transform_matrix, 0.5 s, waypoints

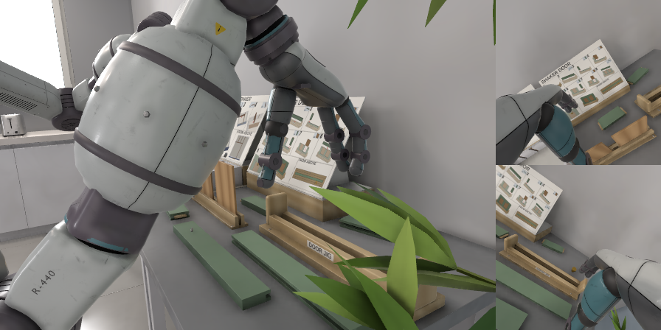R 633 -371 238, 0 0 -100, 100 0 0, 119, tips 21 -14 152, 30 130 154, 6 130 155. L 695 193 302, 0 0 -100, -100 0 0, 119, tips 21 14 152, 30 -130 154, 6 -130 154. Base. Camera 347 -731 342, 45 87 -21, 88 -47 -4
right matrix: 0.000 1.000 0.000 0.633 1.000 0.000 0.000 -0.371 0.000 0.000 -1.000 0.238; gripper: 0.119; thumb: 0.021 -0.014 0.152; index: 0.030 0.130 0.154; middle: 0.006 0.130 0.155
left matrix: 0.000 -1.000 0.000 0.695 -1.000 0.000 0.000 0.193 0.000 0.000 -1.000 0.302; gripper: 0.119; thumb: 0.021 0.014 0.152; index: 0.030 -0.130 0.154; middle: 0.006 -0.130 0.154
base: 0.000 0.000 0.000

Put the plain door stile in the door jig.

right matrix: -0.001 1.000 0.000 0.650 1.000 0.001 0.000 -0.333 0.000 0.000 -1.000 0.164; gripper: 0.099; thumb: 0.021 0.000 0.153; index: 0.030 0.117 0.155; middle: 0.006 0.117 0.154
left matrix: 0.001 -0.987 0.159 0.654 -1.000 -0.001 0.001 0.125 -0.001 -0.159 -0.987 0.310; gripper: 0.099; thumb: 0.022 0.000 0.153; index: 0.030 -0.117 0.155; middle: 0.006 -0.116 0.154
